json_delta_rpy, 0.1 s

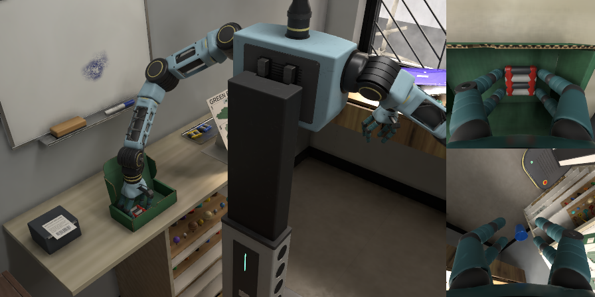R 411 -165 1052, 0 21 -98, -72 68 15, 45, tips 19 -31 131, 19 31 131, -19 30 131, -19 -31 131. L -285 392 870, -4 0 -100, -100 2 4, 53, tips 18 34 131, 19 -34 131, -19 -34 131, -19 34 131. Base. Camera -970 -547 1865, 65 52 -55, 62 -78 0

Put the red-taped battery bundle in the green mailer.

{"left": {"grip": 0.51, "thumb": {"thumb_x": 0.0, "thumb_y": 2.0, "thumb_z": 0.1}, "ring": {"ring_x": 0.0, "ring_y": 1.3, "ring_z": 0.0}}}
